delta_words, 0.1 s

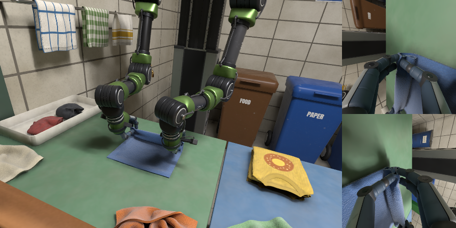R -130 420 726, 30 58 76, 21 -81 54, 4, tips 0 -16 145, 12 5 147, -12 5 147. L 70 422 650, 29 58 76, -21 81 -54, 2, tips 0 10 145, 12 -7 147, -12 -11 148. Base. Camera 1273, 4 43 90, 100 -8 0

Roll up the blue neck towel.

R left 4 down 2 near 10 tipaway 2 tipright 1 close 4t500512496i500490496m500491496 L left 4 down 1 near 10 tipaway 2 tipright 1 close 2t500489496i500511495m500513494 B500500500
